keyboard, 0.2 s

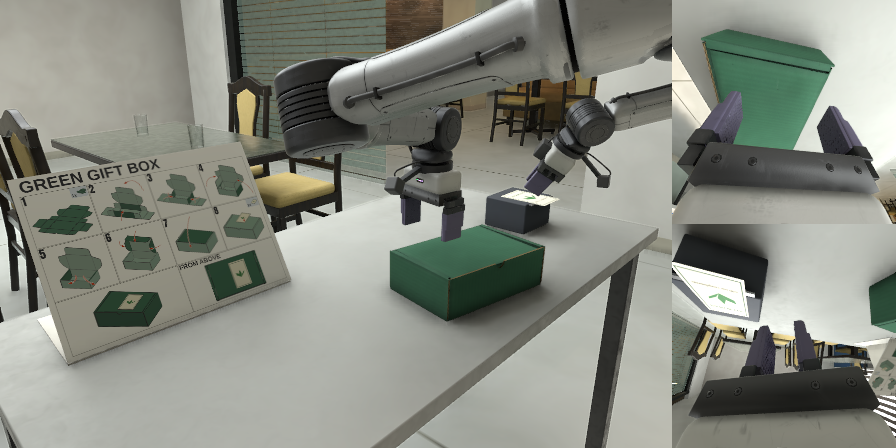R 432 318 1132, -41 82 39, -42 21 -88, 26. L 159 320 894, 0 100 1, -54 -1 84, 94. Base. Camera 458, -1 33 94, 100 3 0

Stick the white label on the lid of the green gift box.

R> d27 r4 w5 i11 q5 l3 L> a26 r1 s2 k1 e1
